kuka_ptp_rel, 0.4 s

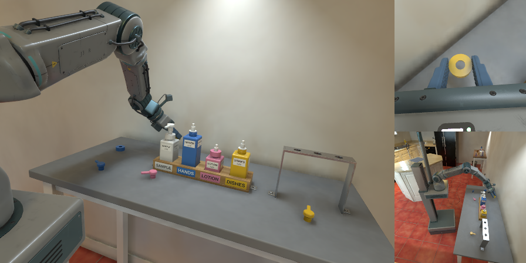R joints 17 62 22 73 90 -47 109, 782 -184 90, 43 -59 -69, -80 -59 1, 37. Torso joints 570. Base. Camera -173 -338 367, 96 7 -26, 9 -99 8

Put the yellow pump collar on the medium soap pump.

PTP_REL {A1 11.83, A2 -11.99, A3 2.04, A4 11.34, A5 -2.22, A6 15.12, A7 -11.85}
GRIP(28.7)
